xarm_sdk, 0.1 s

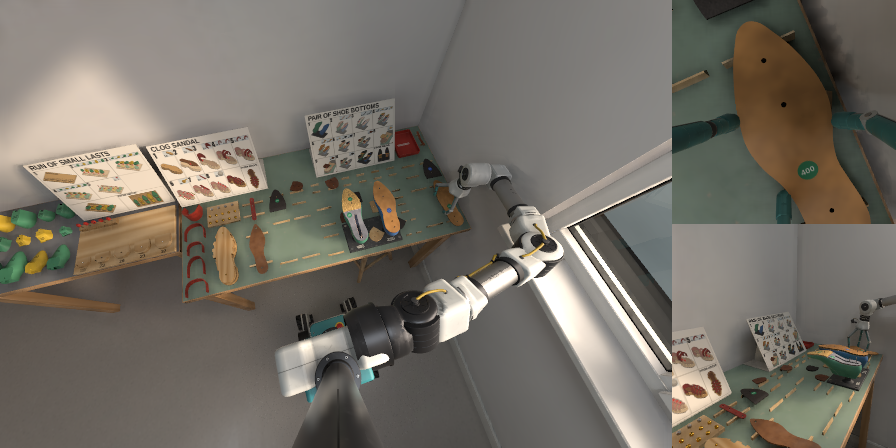R 461 -689 831, 15 -9 -99, -82 -56 -8, 95, tips 0 -53 200, 49 29 200, -45 26 200. Base. Camera 53 -31 1879, 39 -11 -91, -29 -96 -1
arm.set_servo_cartesian([461.2, -689.4, 831.1, -175.6, -8.8, -56.5])
arm.set_gripper_position(460)
arm.move_thumb(0.0, -52.9, 199.7)
arm.move_index(48.6, 28.6, 200.0)
arm.move_middle(-45.0, 25.8, 199.9)
base.move(0.0, 0.0, 0.0)

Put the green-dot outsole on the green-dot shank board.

arm.set_servo_cartesian([460.6, -689.2, 847.8, -175.6, -8.8, -56.4])
arm.set_gripper_position(389)
arm.move_thumb(0.0, -49.8, 199.6)
arm.move_index(44.8, 24.7, 200.0)
arm.move_middle(-43.2, 26.8, 199.9)
base.move(0.0, -0.1, 0.0)
